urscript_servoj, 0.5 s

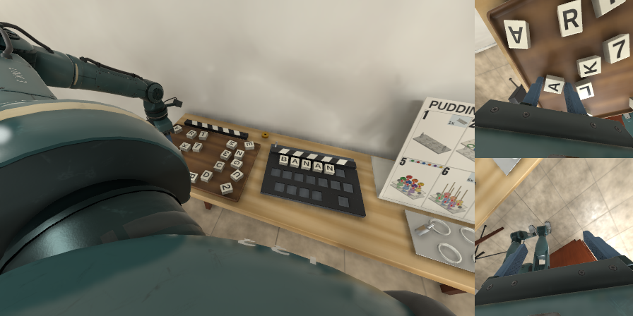R joints 89 78 -66 132 -74 106 -124, 307 -300 246, 0 1 -100, 0 -100 -1, 110. L joints 25 102 -62 89 104 -56 -22, 269 614 25, -2 0 -100, -13 -99 0, 42. Torso joints 430. Base. Head 45 47. Camera 86 56 507, 48 48 -74, 70 -71 0
servoj([1.5563, 1.3626, -1.1586, 2.3052, -1.2956, 1.8587, -2.1579]) # right
rq_move(0) # right
servoj([0.4298, 1.7869, -1.0759, 1.5619, 1.8128, -0.9688, -0.3759]) # left
rq_move(158) # left
set_torso([0.430])
set_base([0.000, 0.000, 0.0000])
set_head([0.7822, 0.8257])

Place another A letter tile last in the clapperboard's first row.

servoj([1.5559, 1.3645, -1.1585, 2.3058, -1.2956, 1.8580, -2.1594]) # right
servoj([0.4371, 1.8081, -1.0671, 1.5769, 1.8217, -0.9850, -0.3766]) # left
rq_move(190) # left
set_base([0.000, 0.000, 0.0001])
